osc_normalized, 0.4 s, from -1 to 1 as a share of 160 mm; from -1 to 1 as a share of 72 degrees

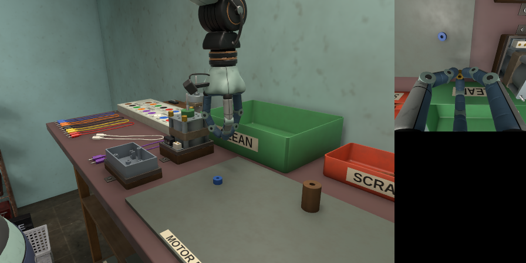R 489 23 99, -1 0 -100, 49 87 -1, 9, tips 0 -12 146, 10 6 146, -11 6 146. Base. Camera 93 -427 300, 55 77 -31, 80 -59 -5

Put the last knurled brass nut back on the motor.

[0.104, 0.314, 0.165, -0.001, 0.002, 0.635, 1.00, 0.000, 0.014, -0.008, -0.009, -0.010, -0.013, 0.013, -0.009, -0.013, 0.000, 0.000, 0.000]
